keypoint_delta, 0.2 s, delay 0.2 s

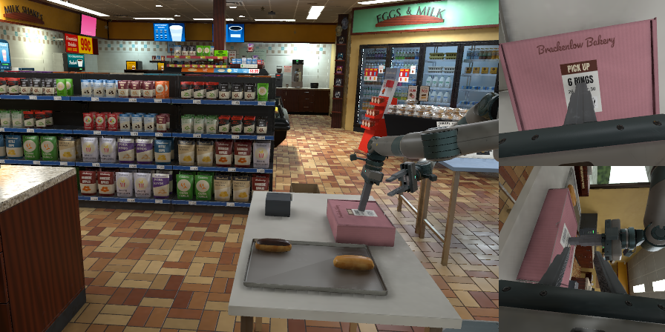R 604 474 1675, -77 16 -61, -21 -98 1, 50. L 463 536 1581, -17 98 1, 7 0 100, 0. Base. Camera 630, 0 23 97, 100 -2 0

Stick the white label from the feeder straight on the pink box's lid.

R501499500 L532506498 B500500500
